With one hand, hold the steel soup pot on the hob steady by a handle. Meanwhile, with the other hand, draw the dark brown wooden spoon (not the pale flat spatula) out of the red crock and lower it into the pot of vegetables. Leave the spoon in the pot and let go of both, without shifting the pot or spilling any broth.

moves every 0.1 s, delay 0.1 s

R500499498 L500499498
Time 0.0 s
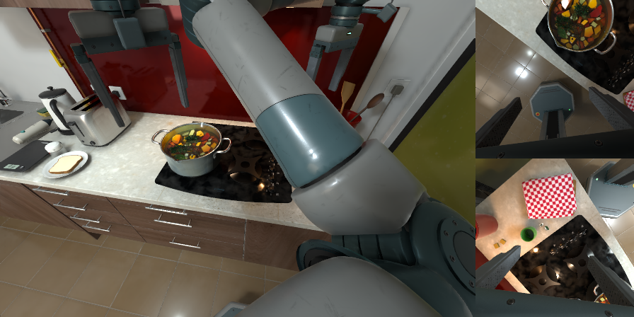C544 R562562386500600500419500442128e488506345 L453552338500600500581500558128e400493272

R502500499500499499500 L498501500501500500500
R506501502500497498496 L496503503501501500495
R514505506500494495500 L490509508503502500500
R522509512500490492492 L484515515505504499491
R530514517500486489500 L478521522507505499500
R536515520500483486490 L473524526509505499488
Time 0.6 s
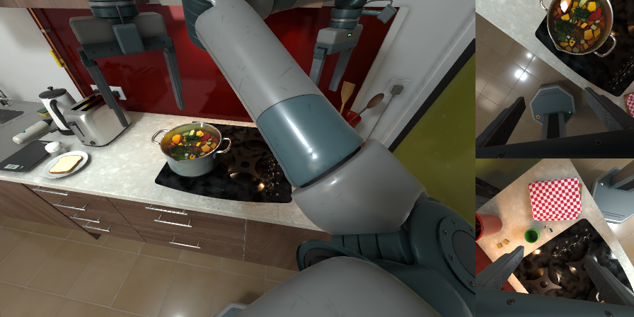C544 R566564388505600500422503437116e489508347 L451554341500600503582499557114e398496273

R539516522500482485500 L471525528509506499500
R540516522500482485488e507521514 L470525527510506500487e480521500
R540515523500482485500e507520514 L470525527509506500500e481522500
R541515523500482485487 L470524527510506500485e481522500
R541514523500482485500 L470524528510506499500e480525500
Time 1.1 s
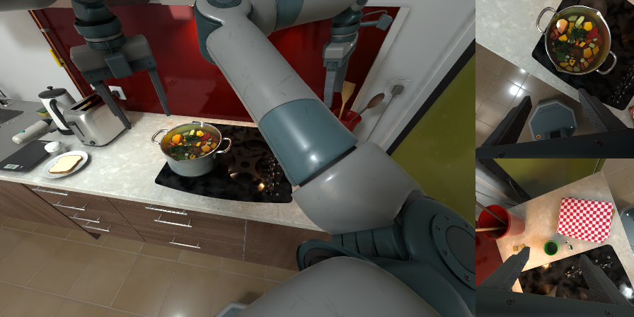C544 R582571398524597503443516420094e493516353 L439565353502599515587491549089e389504273

R540515524500482485488 L469524528510506499486
R539515524501482485500 L469525528510506499500
R539515524501482484489 L470525528509506499488
R539514523501481484500 L471525528509506500500
R540515523500481484493 L472525528510506500491
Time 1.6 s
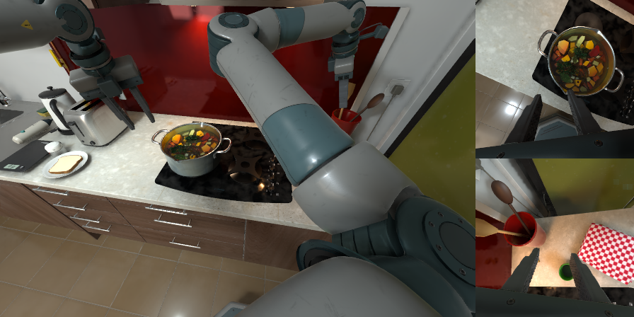C544 R600578409544589512473526407058e497526360 L425577367506596529591483538048e380517272

R539515524500482485500 L473526528510506500500
R538516524500482485495 L474527528510506499495
R537516524500482485500 L475527529510506499500
R537517524500482485500 L477528529510506499500
R536517524500482485500e518517511 L479529529510506500500
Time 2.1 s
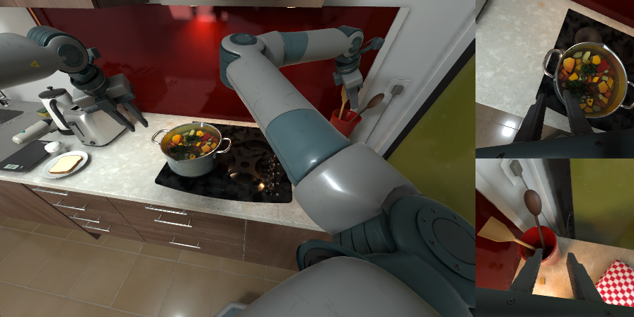C544 R616586420557578526505528404046e503535365 L414588379510591540594478527034e375530273

R535518524501482485500e517518510 L482531529510506500500
R532517522501483486500 L485530527509505500500
R528515519501484488500 L489527524508505499500
R522511515500488490500 L492521518506504500500
R515507510500491493500 L496515512505503500500
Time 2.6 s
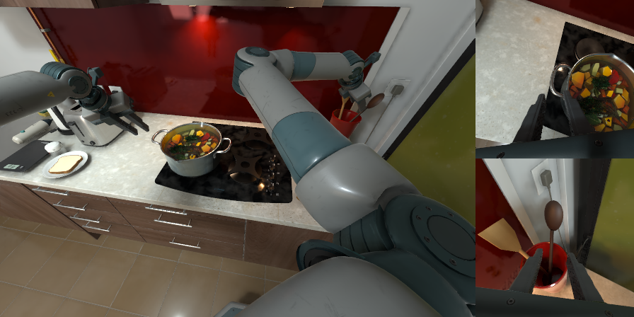C544 R629593430563567539531525408046e510540368 L408600390513586550595475518034e374540275

R509503505 L498508506
hold
hold
R500499498
hold
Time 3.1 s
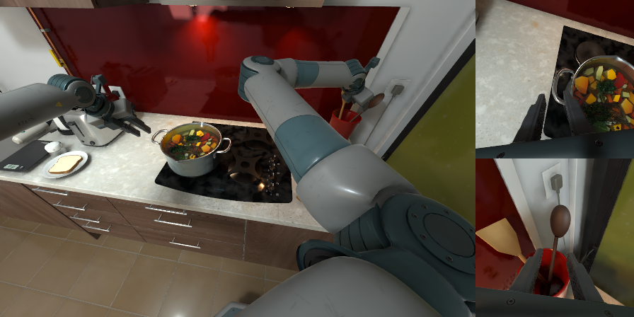C544 R633595433564563544540522411046e513545370 L407604394515584553596474514034e374545275

hold
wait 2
R499498497 L500498497
R499497496 L500498496
R499497496
hold
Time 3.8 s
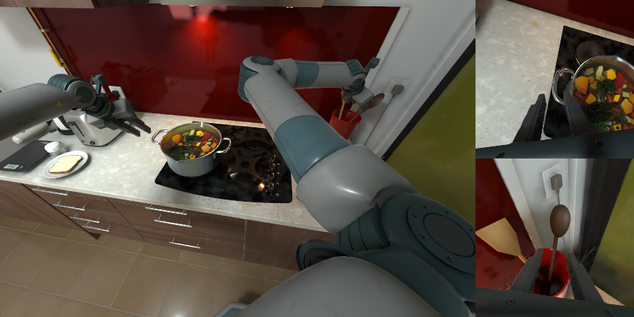C544 R633595433564563544539522411046e512545369 L407604394515584553596474514034e374545275

hold
L500498498
hold
L500499498
R503501501 L501503500
R508505504 L502508503
R516513509499502500500 L503517509
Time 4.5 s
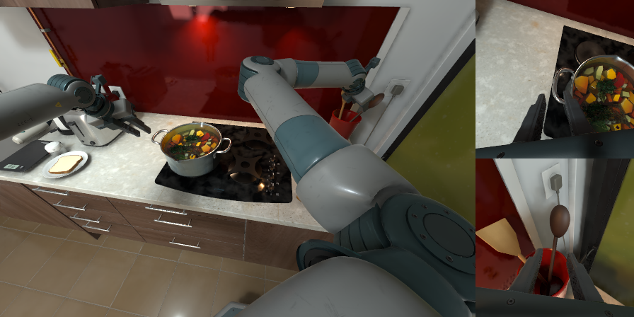C544 R634595433564563544540522411046e513545370 L407605394515584553596474514034e374545276

R523519513498503500500 L505524514
R526522516498503500500 L506528516
R526522515498502500500 L506527515
R522519512 L504523512
R517514509 L503517509
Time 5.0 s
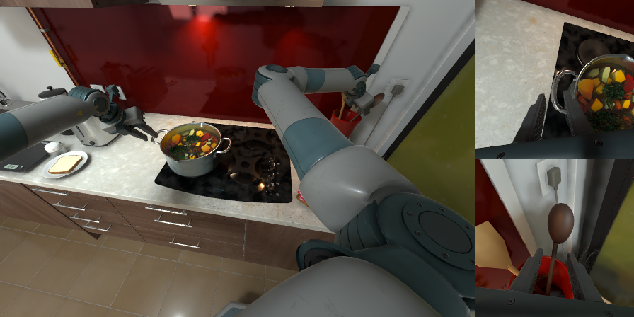C544 R644605439565565540536519409046e525552373 L409616400515584552596474514034e380552281

R511509505 L501512506
R507505502 L501507503
R503502501
hold
hold
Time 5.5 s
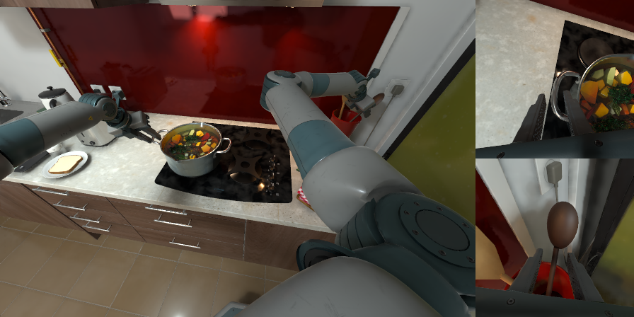C544 R647608442565564540536519409046e529554374 L409620403515584553596474514034e382555283

R500498498501500500460 L500498498500499500466
R500498498501500500460
R500498498500500500460
R500499498500500500487 L500499499
hold
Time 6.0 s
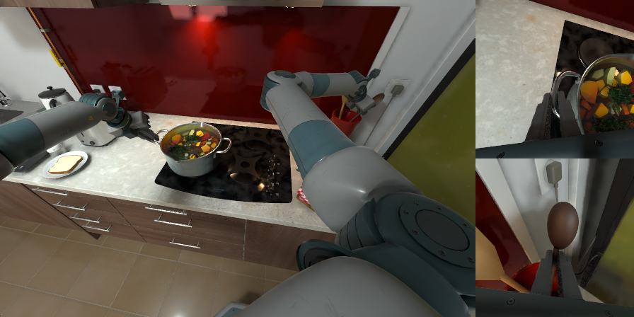C544 R647608442565564540536520409010e529554374 L409620403515584553596474514013e382555283

hold
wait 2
R501496498
R502492498
R505484498e505490501 Le505502505
R508476498 Le504498503
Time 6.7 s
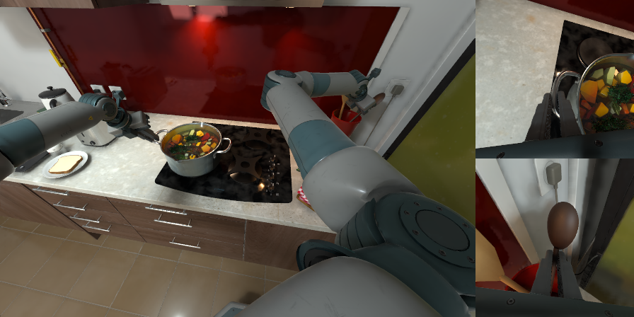C544 R648607442565564540536520409010e529554374 L409620403515584553596474513013e382555283

R512466498
R514458498
R515451498
R516447498
R516445498
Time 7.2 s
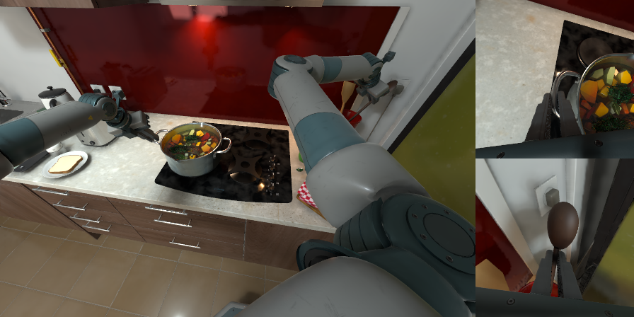C544 R654589442565564540536520409010e535543374 L409619403515584553596474513013e382555283

R515444498
R514444497
R512445498
R510448498
R509454498
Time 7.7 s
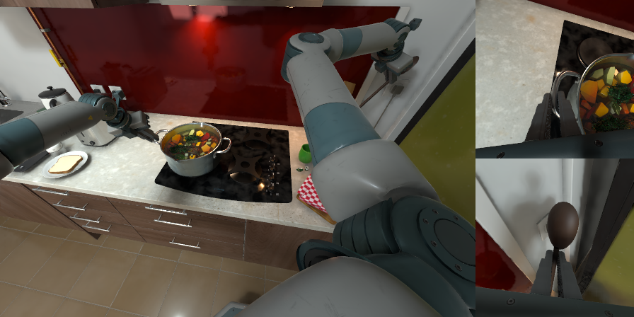C544 R659567442565565540536520409010e542531373 L409619403515584553596474513013e382555283

R506464498
R503475498
R502486498
hold
hold
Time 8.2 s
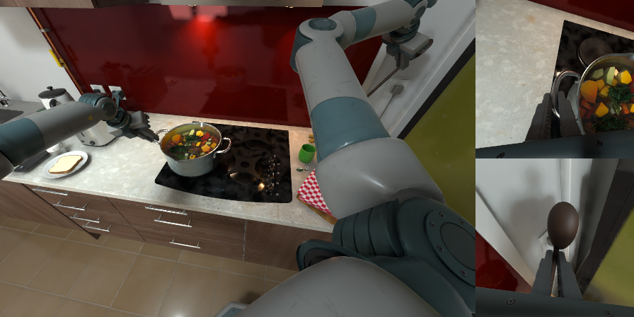C544 R661557441565564540536520409010e545527372 L409619403515584553596474513013e382555283

hold
R493500496
R485501492
R469504487
R455507481499500501500
R443511477497498503500
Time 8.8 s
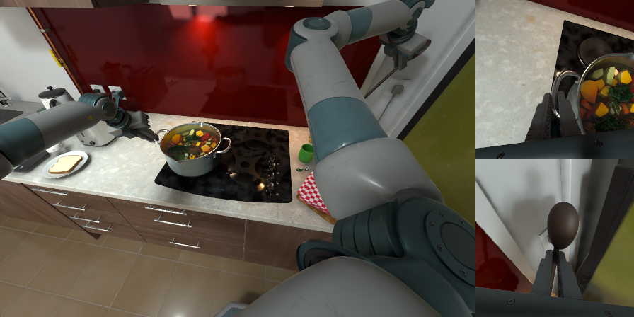C544 R657558440565564541536520409010e539526371 L409619403515584553596474513013e382555283

R436514475494496506500
R432516475492493508500
R430517476490492510500 L500499499
R430517477489491511500
R430518478488491512500e461486482
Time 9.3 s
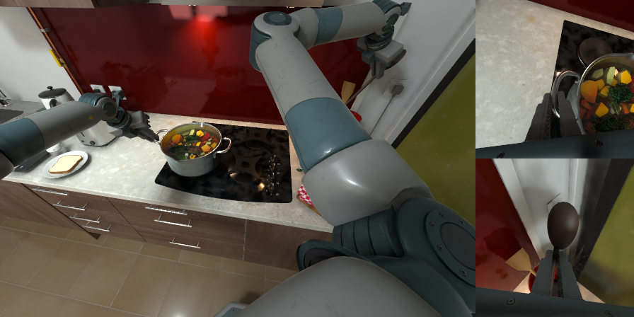C544 R631564431558571540541517410010e517523366 L410619403515584553596474513013e383555283

R430518479488490512500
R430518480488490513500
R430518481488489513500
R430518482487489514500
R430518483487488514500
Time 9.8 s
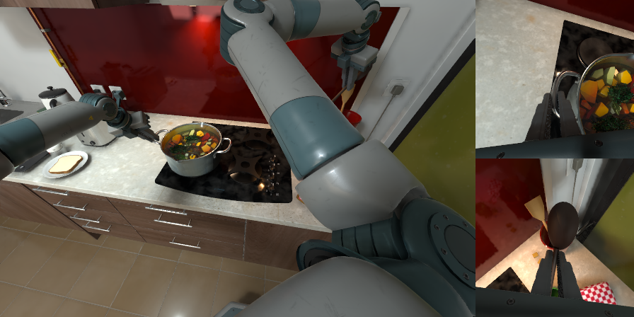C544 R602572423540585534551510415010e502517359 L410620403515584553596474513013e383555284

R431518483487489514500
R432517483487488514500
R432517484487488514500
R432517485487488514500e487494489
R433516485486488514500
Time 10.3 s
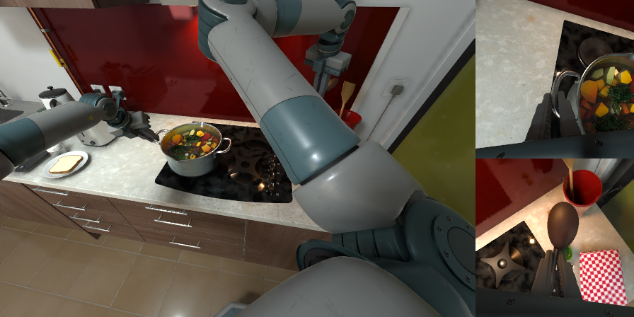C544 R573580416517596522564506423010e493514352 L410620403515584553596474513013e383555284

R433516485486488514500
R433515485487488514500
R433515485487489514500
R433514485487489514500
R433514485487489514500
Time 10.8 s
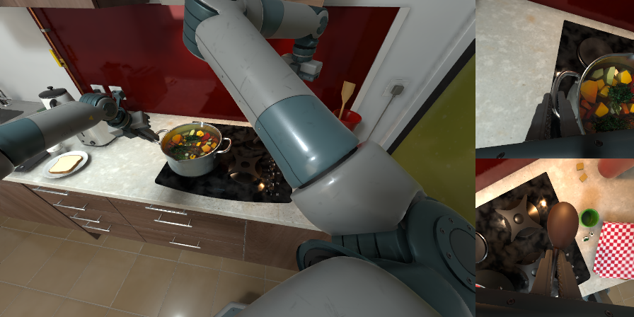C544 R545587411496600504575505434010e488513348 L410620403515584553596474513013e383555284

R433514485487488514500
R432514485488489514500
R432514485488489514500e495507500
R432513484488489514500
R432513483488489513500
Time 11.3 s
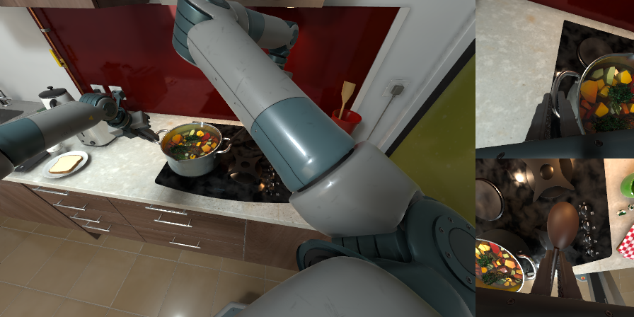C544 R517594405478596483584509446010e484515347 L410620403515584553596474513013e383555284

R432513482489490513500
R431514481489490512500e492513499
R432515479490491512500e496507500
R433517478490491511500e496508500
R439520477492493510500
